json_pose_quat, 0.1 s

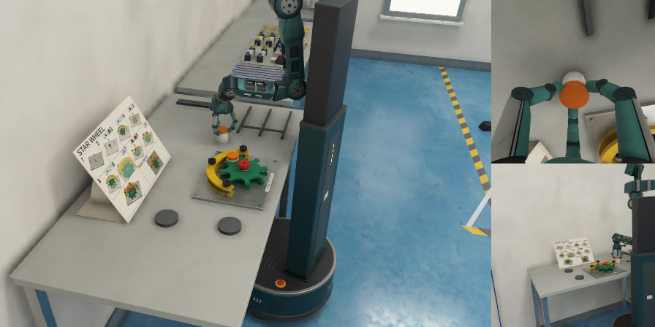R 292 98 57, 0 0 -100, -88 47 0, 42, tips 0 -28 152, 27 16 152, -25 14 152. Base. Camera -635 1573 1053, 40 -73 -56, -87 -49 2
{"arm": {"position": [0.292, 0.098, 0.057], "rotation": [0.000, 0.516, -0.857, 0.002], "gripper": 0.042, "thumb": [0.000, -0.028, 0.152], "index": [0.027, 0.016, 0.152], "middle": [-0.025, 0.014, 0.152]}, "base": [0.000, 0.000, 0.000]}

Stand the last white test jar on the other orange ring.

{"arm": {"position": [0.292, 0.099, 0.063], "rotation": [0.000, 0.517, -0.856, 0.002], "gripper": 0.027, "thumb": [0.000, -0.015, 0.147], "index": [0.012, 0.007, 0.146], "middle": [-0.008, 0.005, 0.145]}}
